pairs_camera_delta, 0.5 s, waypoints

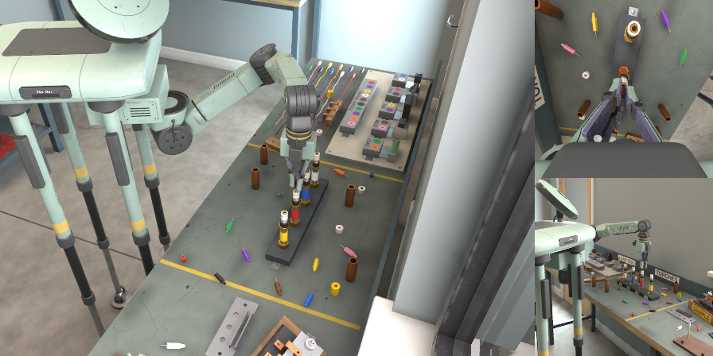R 77 7 1265, 0 77 64, -98 -14 17, 6. Base. Camera 1854, 0 -77 -64

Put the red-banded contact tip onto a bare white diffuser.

position x=+0 y=+8 z=+7 rotation rx=+0.1 ry=+4.6 rz=+3.9 grip=-2
